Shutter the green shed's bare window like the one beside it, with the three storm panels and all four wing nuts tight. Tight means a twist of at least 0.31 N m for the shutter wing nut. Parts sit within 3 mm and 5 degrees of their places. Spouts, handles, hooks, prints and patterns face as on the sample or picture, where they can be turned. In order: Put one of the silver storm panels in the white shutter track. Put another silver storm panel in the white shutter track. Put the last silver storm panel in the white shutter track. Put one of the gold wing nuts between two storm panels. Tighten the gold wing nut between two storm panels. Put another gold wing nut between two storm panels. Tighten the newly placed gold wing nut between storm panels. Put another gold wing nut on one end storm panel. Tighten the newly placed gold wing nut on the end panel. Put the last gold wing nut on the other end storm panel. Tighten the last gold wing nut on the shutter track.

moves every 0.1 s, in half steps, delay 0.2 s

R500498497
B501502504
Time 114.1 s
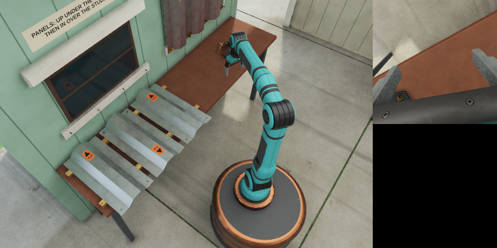C555 R562830578500600500418500443110

B503506515
B505511530
B507517544
B509522556
B510526566
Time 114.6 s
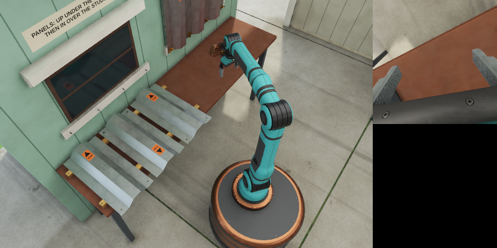C555 R550830575500600500421500438110

B511528573
B512529577
B512529577
B511528573
B510526566
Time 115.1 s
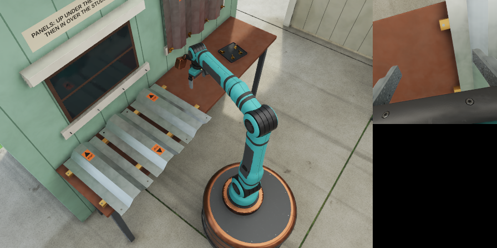C555 R500830553500600500439500421110

B509522557
B507517545
B505511530
B502505514
hold
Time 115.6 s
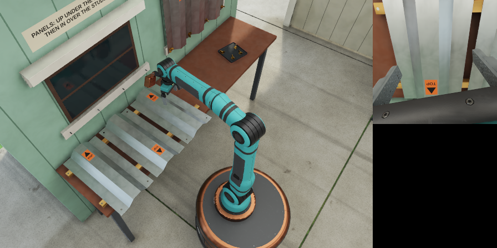C555 R463830524500600500457500410110

hold
hold
hold
hold
R494504492497500502500
R486512485494502505500
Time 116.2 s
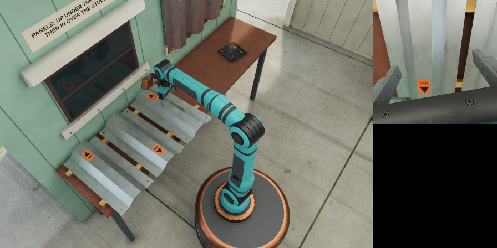C555 R462830524500600500458500409110

R468528471486506511500
R450544457475508516500
R425562441465512524500
R409572429456516528500
R400574420450520530500
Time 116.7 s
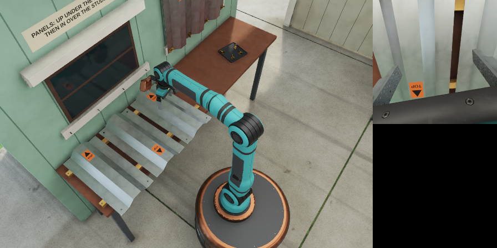C555 R457835520494599492456490411110

R399568419448524531500
R407556427452524529500
R420542440456522525500
R442528456467518520500
R460518470477512512500
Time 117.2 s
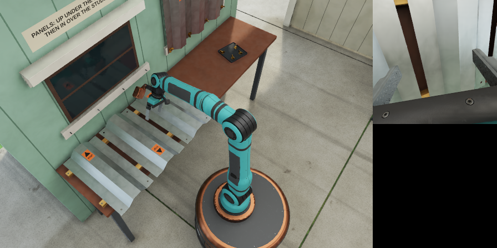C555 R439848506474590465450456426110

R478508481
hold
R496500495497502502500
hold
hold
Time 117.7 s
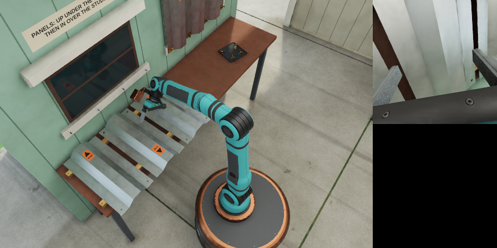C555 R432852501465582456449443436110

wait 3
R502496496
hold
R501494494
hold
R500496497
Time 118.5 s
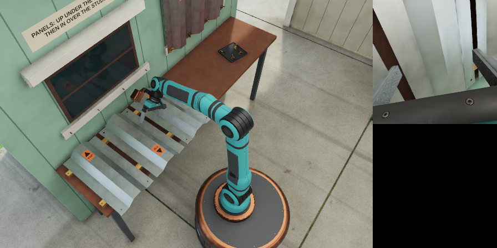C555 R432852501464582455449443436110

hold
hold
R503518498
R506538498
R509560498
R509572498
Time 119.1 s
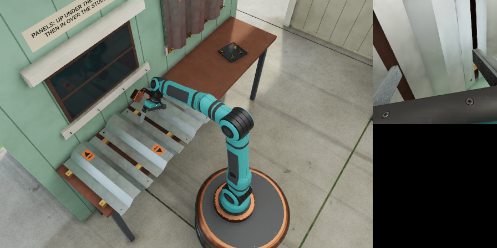C555 R432853501464582455449443436110

R505572494500498500500
R500566490
R496554488
R496542488
R502526499
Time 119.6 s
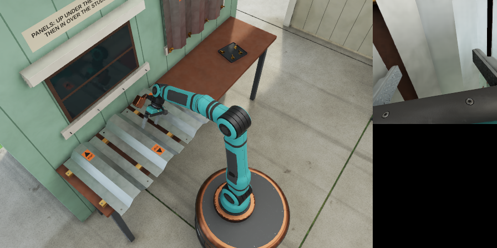C555 R433866500465582455449442436110

R513514510
R520504523
R524500529
R527500532
R526500531
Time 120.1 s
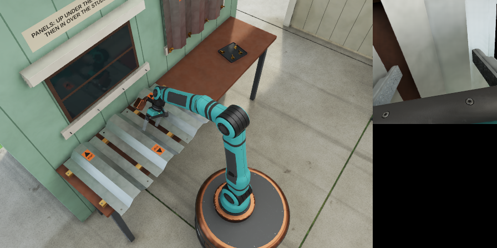C555 R434870501465582455449442436109

R518500521
R511500512500500500500
R500496497492500506500
R491492484484500515500
R485492476474500522500
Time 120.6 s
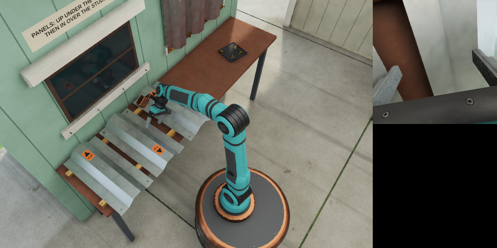C555 R437870505464582455449442436109

R481494472468500527500
R481492474463500528500
R481492474460500530500
R482488476460500530500
R485486476463500531500
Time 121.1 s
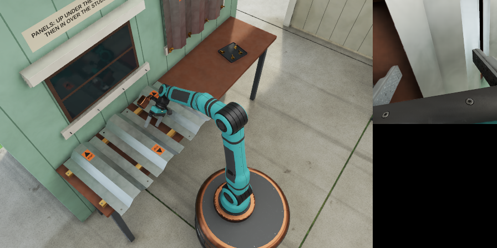C555 R434869502454567442459426447110

R484486479466502528500
R488486481469502526500
R493490488478500517500
R497492492486500511460
R500486497492500506460
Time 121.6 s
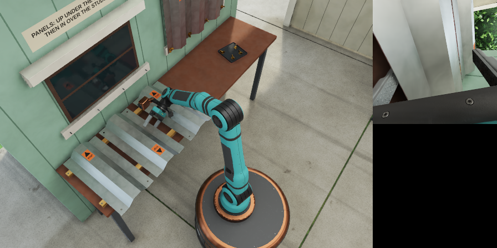C555 R431867498443542429474409467110

R503480500494500505460
R504474502494500505460
R506470505492500506460
R505470504492500506460
R505468504495500506470
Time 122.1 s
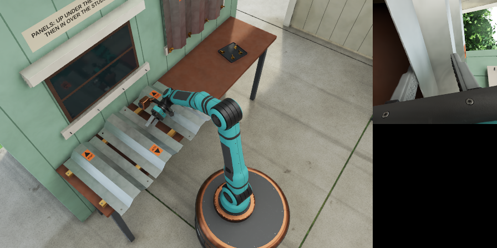C555 R431864498441534426479406473030

R502466499501500502500
R499466496508500494500
R497466492516500488500
R494462489518500487500
R494464489518500487500
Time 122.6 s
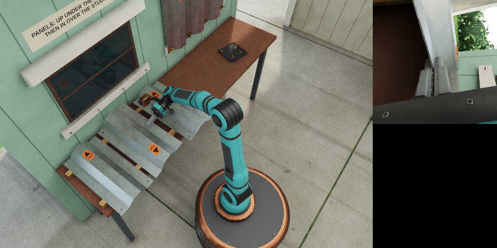C555 R431859498441532426480405475002

R494468489514500489500
R497476492511500492500
hold
hold
hold
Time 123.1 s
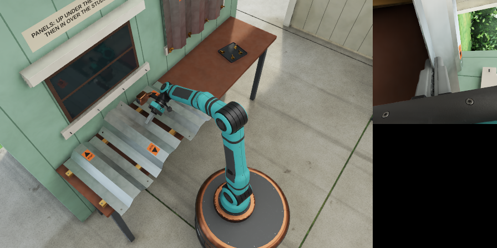C555 R430853496444543429473410467002

hold
R503484498
R508470494
R522442483502506499500
R542418469500514500500
R565408451498530504500
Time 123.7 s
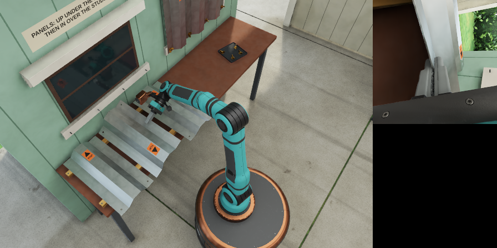C555 R431850496444546431471411464002

R585414436498542504500
R591436429496554505500
R587458429498562504500
R567476437498566504500
R545486446498570504500
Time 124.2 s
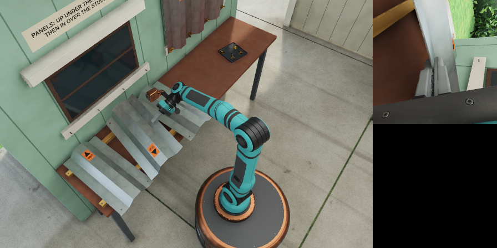C555 R443837487429546447464411472002

R521494464497570502500
R501502484496570501500
R479502496493568500500
R460498500492568503500
R443484501500564510500
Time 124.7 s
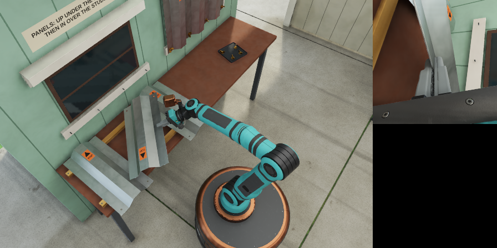C555 R449836479412546488454411493002

R431468502509562516500
R430460500514556519500
R432458496512554519500
R437460490507552520500
R447472480499554516500
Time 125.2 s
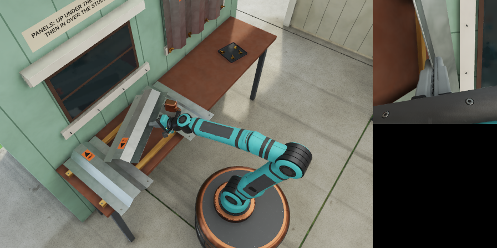C555 R438833481414540531461408510002

R457478470494556512500
R473484458489560508500
R488504451486562501500
R505524446485564494500
R518532441487564490500
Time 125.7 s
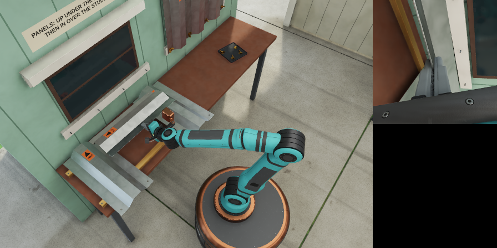C555 R430830478432537563474407526002

R527526437492564489500
R528516431497564492500
R523504438502566496500
R515498444504568499500
R507494462504568502500
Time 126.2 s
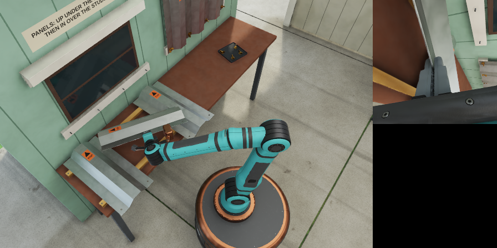C555 R434836467471547583485412545002

R496492478504568502500
R478492494506568501500
R459496506506570501500
R433506531506570501500
R414516555506568501500
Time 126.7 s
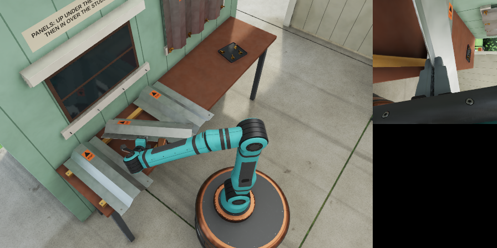C555 R435836461514548587507412547002

R409536571504560499500
R417556573506550498500
R439560559506536498500
R460550540506524498500
R480530523
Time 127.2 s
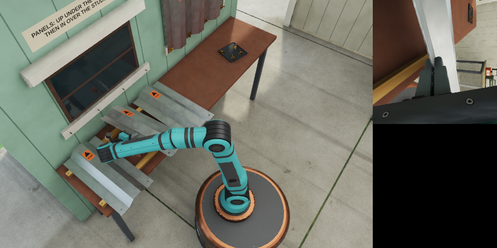C555 R420842471549548573526412540002

hold
hold
R501496502505500496500
R501496502506500495500
hold
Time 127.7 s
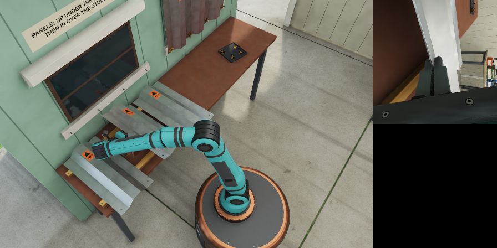C555 R416848474555547569529412537002

hold
R504506502506502495500
R507516502506504495500
R507526502510504493500
R504530499510502493500
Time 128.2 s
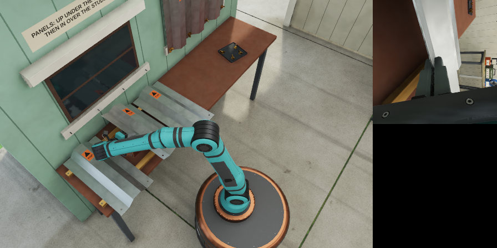C555 R416848475556545570528411535002

R500530497512502489500
R498530494513500488500
R495528494516500485500
R494528492518500487500
R496526491518500487500
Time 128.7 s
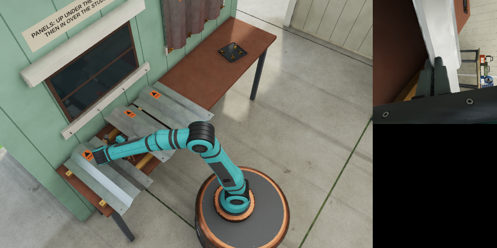C555 R416855474559538571524408530002

R497522492514500489500
R498514494510500490500
hold
hold
hold
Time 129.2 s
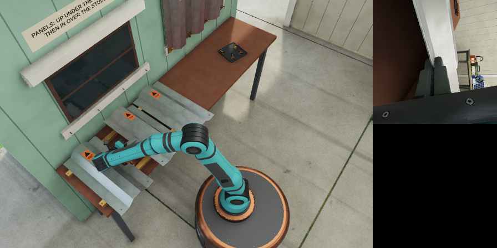C555 R415860473561529574518404523002

hold
hold
hold
R504494505
hold
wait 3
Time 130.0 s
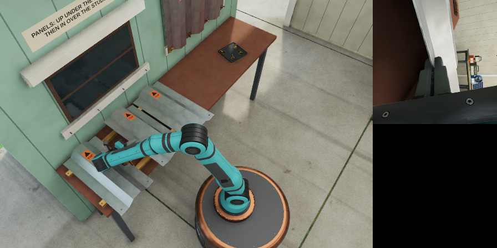C555 R415860473561528574518404522002

R504502502498500504540
R507508502495500506540
R508514504493500508540
R509518506492500506540
R509520508492500506540
R508520507492500506540
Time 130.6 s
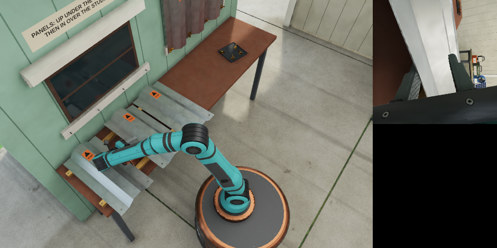C555 R416861473560531573520405524048

R503520500486500511500
R496520491477500520500
R487516482469500526500
R482512476463500531500
R483508478460500533500
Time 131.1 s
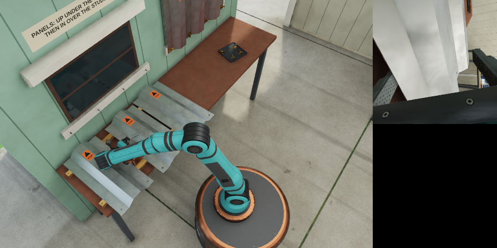C555 R416866474558540571525408531110

R487500482458500534500
R492484489461500532500
R495460494466500528500
R498426497476500521500
R502400499
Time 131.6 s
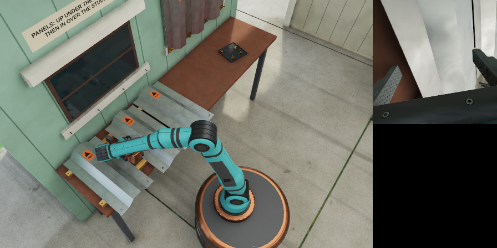C555 R413867470546569556544428554110

R502394499
R503408500
R503438500
R503466500
hold
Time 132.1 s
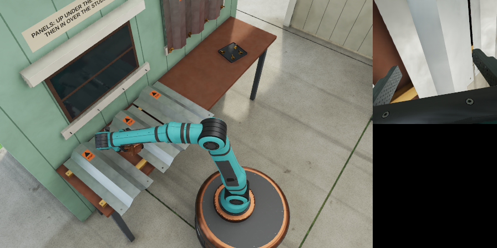C555 R413852469541577549549436559110

hold
hold
hold
B499499501
B498496503
B496491505
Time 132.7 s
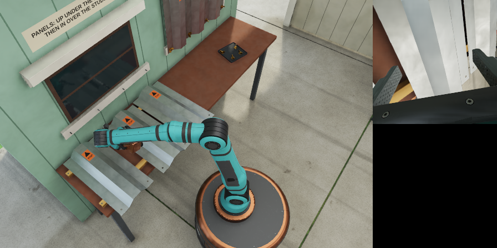C555 R413848469541577549549436559110

B493486508
B490481511
B488477513
B487472516
B485467519
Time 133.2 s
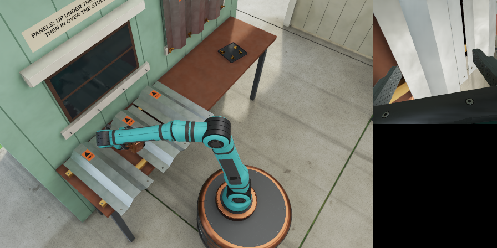C555 R416848469540577550547436560110

B482463521
B480459523
B478455526
B477451528
B475447530
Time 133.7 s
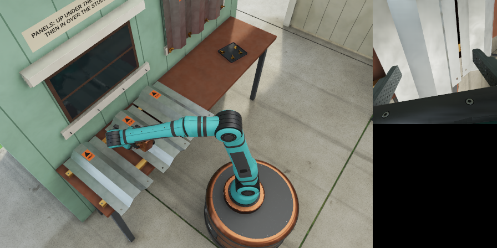C555 R427848471536577553543436563110

B474444532
B472441534
B471439535
B470436536
B470434538
